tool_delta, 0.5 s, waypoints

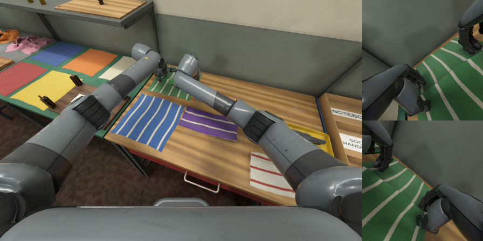R 51 510 600, 1 100 3, 33 -3 94, 20, tips 18 32 121, 26 69 124, 6 68 123, -13 40 63. L -112 508 667, 1 100 2, -34 3 -94, 38, tips 17 -20 123, 26 -75 124, 6 -75 124, -13 -41 66. Base. Head 0 55. Camera 1305, 0 82 58, 100 0 0

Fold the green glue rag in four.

R501500503500500500520t498483503i500504501m500505501r500500504 L499502506500500500495t500500501i500502500m500502501r500500500 B500500500
